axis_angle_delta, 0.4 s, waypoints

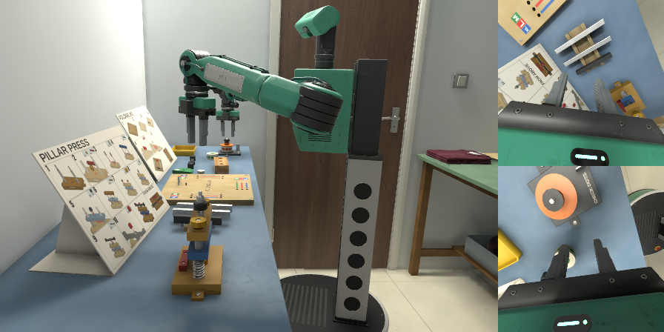R 526 -337 119, -1 0 -100, -100 4 1, 40. L 376 514 241, 0 1 -100, -84 54 0, 43. Base. Camera 6 1505 431, 21 -95 -24, -98 -22 2

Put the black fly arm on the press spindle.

right position: 0.0 0.0 0.0
left position: 6.3 -14.2 -0.6; rotation: -0.01 -0.02 1.00 11.3
base: 0.0 0.0 0.0
